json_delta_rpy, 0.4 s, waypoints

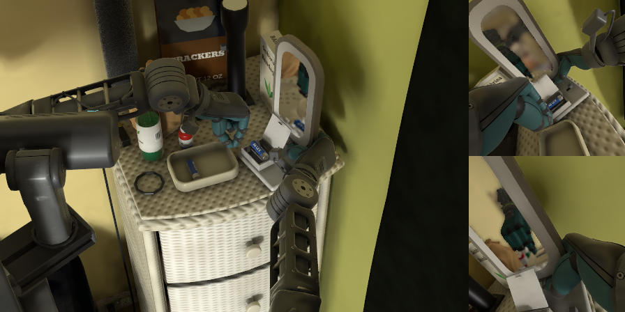R 776 191 44, 33 85 -40, 94 -34 6, 10, tips 11 35 120, 17 60 124, 4 61 124, -12 61 120. L 657 257 70, 6 -1 -100, -96 28 -6, 0, tips 14 -43 124, 17 -51 125, 7 -44 71, -10 -40 63. Base. Camera -44 -521 1171, 45 50 -74, 73 -69 -2

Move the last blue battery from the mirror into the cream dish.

{"right": {"position": {"x": -1.0, "y": 0.3, "z": -5.1}, "rotation": {"roll": 0.1, "pitch": 0.8, "yaw": 0.1}, "grip": 0.00, "thumb": {"thumb_x": 11.0, "thumb_y": 25.0, "thumb_z": -10.0}, "index": {"index_x": 2.7, "index_y": -21.2, "index_z": -9.2}, "middle": {"middle_x": 0.7, "middle_y": -9.4, "middle_z": -3.9}, "ring": {"ring_x": 0.0, "ring_y": -3.0, "ring_z": 0.0}}, "left": {"position": {"x": 8.6, "y": -6.8, "z": 0.2}, "rotation": {"roll": -0.2, "pitch": -0.5, "yaw": 1.0}, "thumb": {"thumb_x": 2.0, "thumb_y": -10.1, "thumb_z": -6.1}, "index": {"index_x": 3.0, "index_y": 9.9, "index_z": -5.0}, "middle": {"middle_x": 0.0, "middle_y": 0.0, "middle_z": -1.0}, "ring": {"ring_x": 0.0, "ring_y": 0.0, "ring_z": -1.0}}, "base": {"forward": 0.1, "left": 0.0, "turn_left": 0.0}}
